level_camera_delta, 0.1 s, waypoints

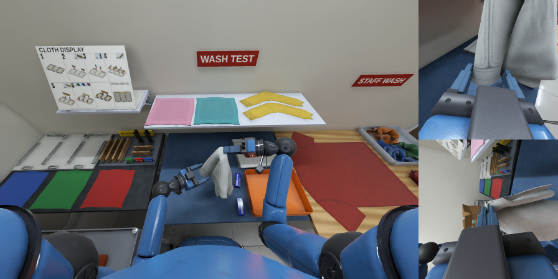R 75 493 352, -92 35 19, 40 87 30, 5. L -29 664 337, 77 33 54, 51 17 -84, 69. Base. Head 0 50. Camera 1688, 0 77 64, 100 0 0

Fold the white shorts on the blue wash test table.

R500500500501501500495 L499499500499500500500 B500500500 E503501
